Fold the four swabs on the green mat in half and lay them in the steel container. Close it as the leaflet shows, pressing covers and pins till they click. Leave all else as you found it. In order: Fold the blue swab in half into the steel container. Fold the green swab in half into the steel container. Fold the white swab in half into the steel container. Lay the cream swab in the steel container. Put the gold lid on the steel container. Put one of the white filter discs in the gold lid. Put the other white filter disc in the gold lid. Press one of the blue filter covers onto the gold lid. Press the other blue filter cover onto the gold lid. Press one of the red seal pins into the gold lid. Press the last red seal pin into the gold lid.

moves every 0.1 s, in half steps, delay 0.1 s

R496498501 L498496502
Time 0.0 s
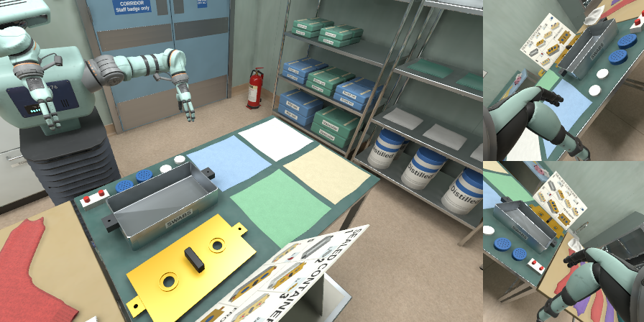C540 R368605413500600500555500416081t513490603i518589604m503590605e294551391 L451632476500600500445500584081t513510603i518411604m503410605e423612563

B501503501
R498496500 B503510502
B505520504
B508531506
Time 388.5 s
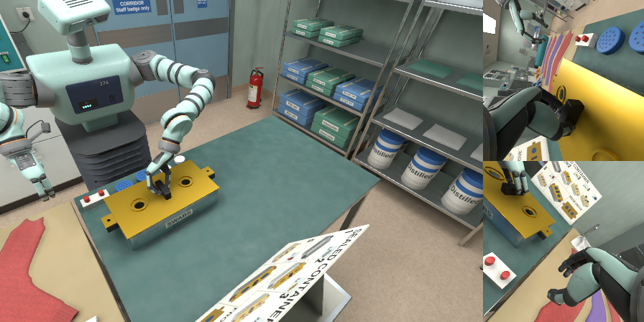C540 R376634369498600502565503424034t513516604i518563605m503563605e287579385 L448645385526591468577501564013t512472603i516447605m502446605e469601484

hold
hold
L499496504
hold
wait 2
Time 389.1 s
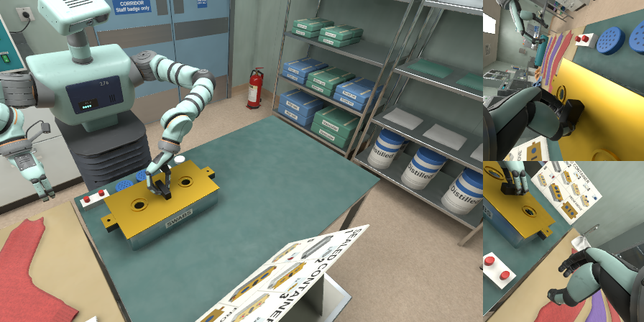C540 R376634369498600503565503424034t513516604i518563605m503563605e287579385 L448645385526591468577501564013t512472603i516447605m502446605e469601484

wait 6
L499496504
hold
hold
L499496504
L499496506500502500500
hold
hold
hold
hold
hold
L499498504t502481492i501514495m501507497
Lt501500500i500501500m500501500
Lt500501500i500499500m500499500
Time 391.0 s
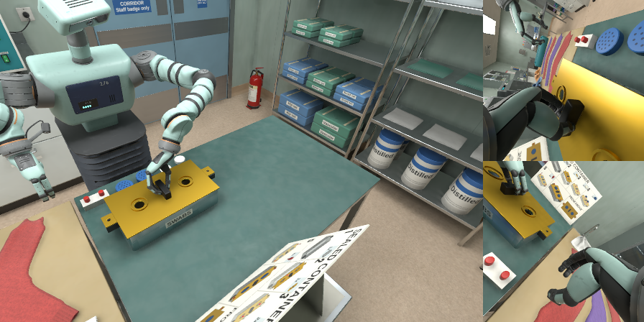C540 R376634369498600503565503424034t513516604i518563605m503563605e287579385 L448645385525591468577501563014t512473604i516446605m503446605e470601484

Lt500501500i499498500m500498500
Lt500501500i500498500m500498500
Lt500502500i500498500m500497500
Lt500510500i500491500m500492500
Lt500515500i501486500m500487500
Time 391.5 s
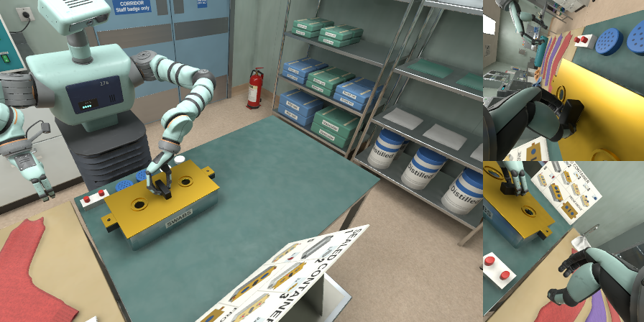C540 R376634369498600503565503424034t513516604i518563605m503563605e287579385 L448645385525591468577501563020t512476604i516443605m502443605e470601484

Lt501518500i501483500m501484500
Li501489500m501489500
Li501495500
hold
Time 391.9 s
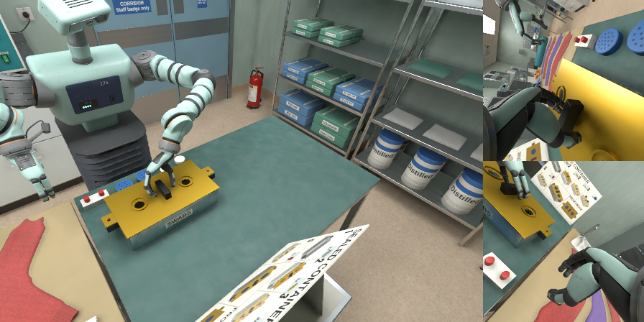C540 R376634369498600503565503424034t513516604i518563605m503563605e287579385 L448645385525591468577501563052t513492604i517427605m503428605e470601484

hold
Lt500500501
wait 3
L499494504
L499492504
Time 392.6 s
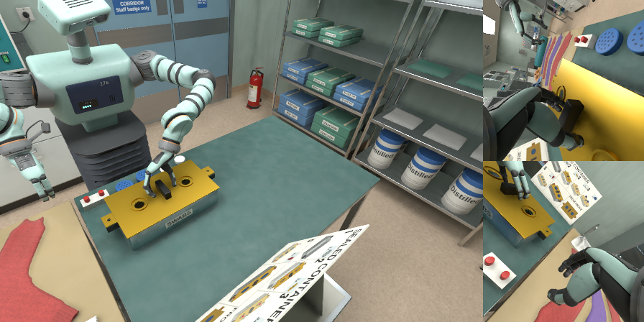C540 R376634369498600503565503424034t513516604i518563605m503563605e287579385 L448645385525591468577501563056t513495605i517426605m503426605e470601484

L499490506
L497488506
L497490506
hold
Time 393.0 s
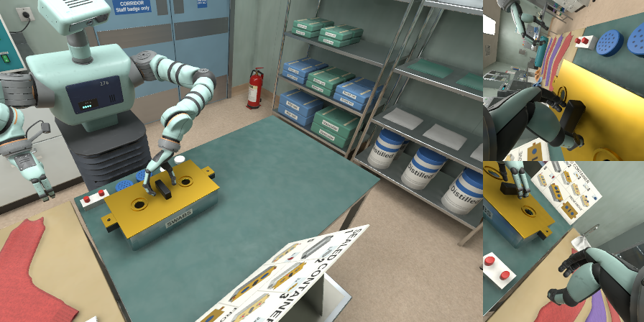C540 R376634369498600502565503424034t513516604i518563605m503563605e287579385 L448644386526591468577501563056t513495605i517426605m503426605e470601485

hold
L500496502
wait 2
L497486508500498500500
L494474511500494500500
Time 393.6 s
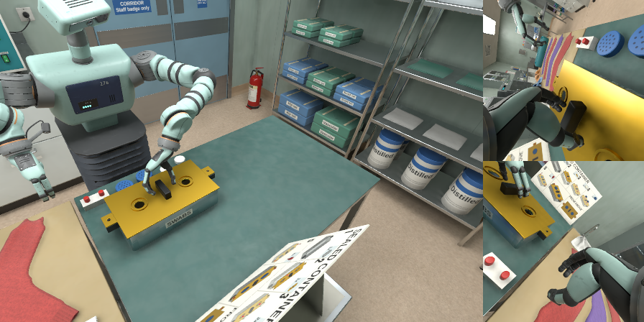C540 R376634369498600503565503424034t513516604i518563605m503563605e287579385 L448643386525591468577501564056t513495605i517426605m503426605e470600485

L494464513502492502500
L493458517503488505500
L491458527505482505500
L493464537505478507500
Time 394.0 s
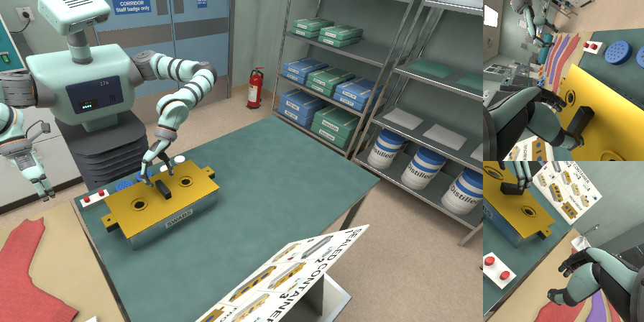C540 R376634369498600503565503424034t513516604i518563605m503563605e287579385 L447635389526592472572501570056t513495605i517426605m503426605e470595487

L498478546504474511500
L503492553506470511500
L504500558506468511500
L504502558504468513500
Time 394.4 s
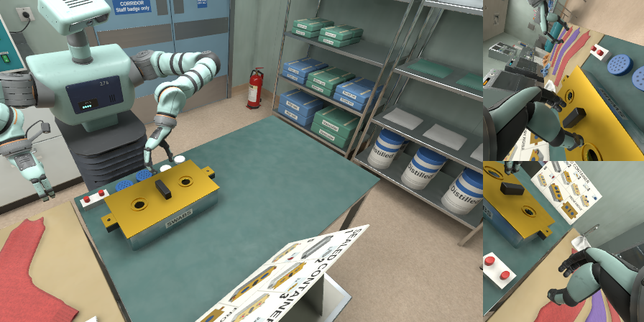C540 R376634369498600503565503424034t513516604i518563605m503563605e287579385 L447632400524595481555502584056t513495605i517426605m503426605e473588494

L504502558504468513500e509478542
L504502558506468513500
L504500558506468513500
L505502556506470513500
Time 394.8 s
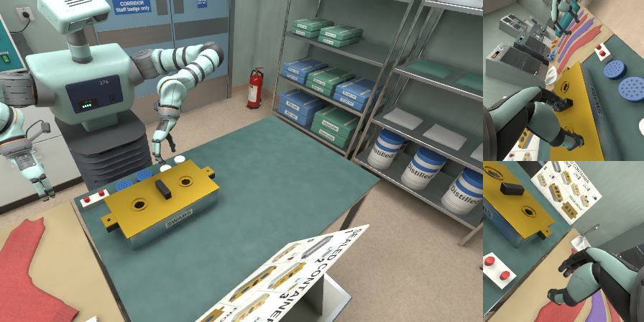C540 R376634369498600503565503424034t513516604i518563605m503563605e287578385 L447633412518598489532504595056t513495605i517426605m503426605e476582505

L505502556506470511500
L505504556506468511500
L503508555504468513500
L503514553504470513500
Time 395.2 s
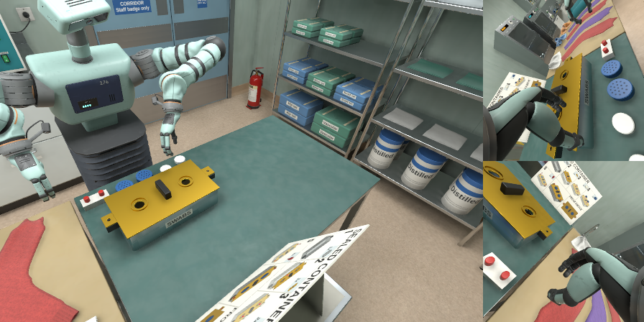C540 R376634369498600503565503424034t513516604i518563605m503563605e287578385 L448635425511599497508502600056t513495605i517426605m503426605e477580515

L501526551505474509500
L500536549503478507500
L500546545501480506500
L499552540499482506500
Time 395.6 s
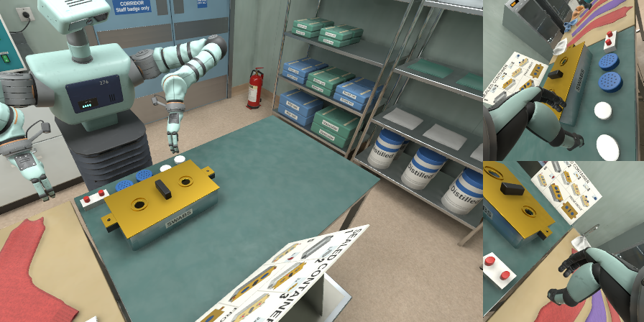C540 R376634369498600503565503424034t513516604i518563605m503563605e287578385 L449642436504600500488501599056t513495605i517426605m503426605e478581523

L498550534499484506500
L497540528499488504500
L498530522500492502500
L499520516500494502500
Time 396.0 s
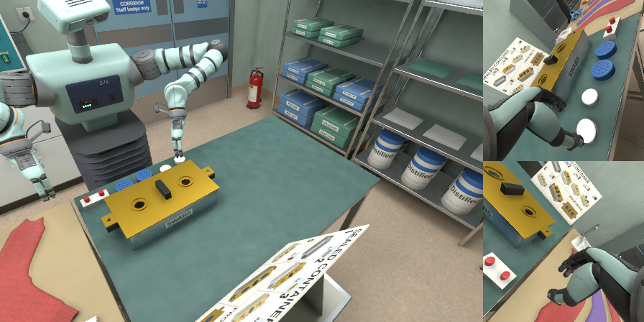C540 R376634369498600502565503424034t513516604i518563605m503563605e287578385 L448652443501600499477501597056t513495605i517426605m503426605e479586527

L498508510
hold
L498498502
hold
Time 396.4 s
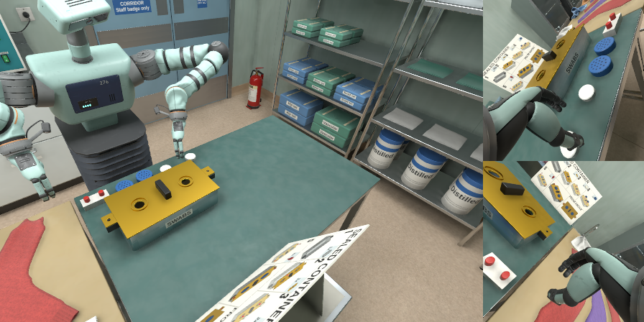C540 R376634369498600502565503424034t513516604i518563605m503563605e287578385 L448654444500600499476501597056t513495605i517426605m503426605e480588529

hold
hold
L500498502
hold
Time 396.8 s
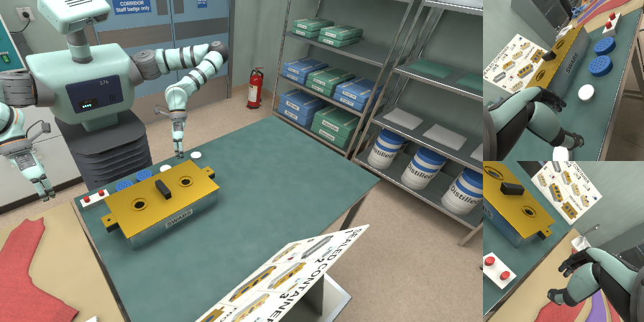C540 R376634369498600502565503424034t513516604i518563605m503563605e287578385 L448655444500600499476501597056t513495605i517426605m503426605e480588528

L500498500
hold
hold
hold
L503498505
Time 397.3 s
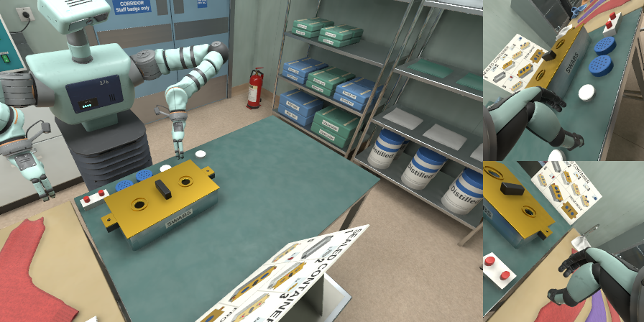C540 R376634369498600502565503424034t513516604i518563605m503563605e287578385 L448655444500600499476501597056t513495605i517426605m503426605e480588528

L511498508
L516498511
L520498514502498500500
L526498517
